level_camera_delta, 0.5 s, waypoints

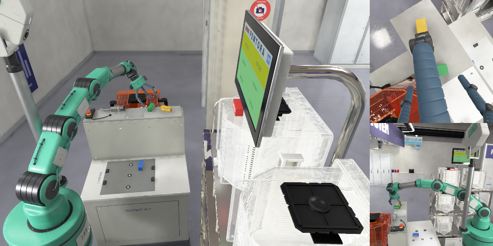R -262 916 1741, 52 85 -13, 20 -27 -94, 128. Camera 988, -1 54 84, 100 1 0

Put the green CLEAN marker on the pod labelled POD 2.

R517539496500500500501
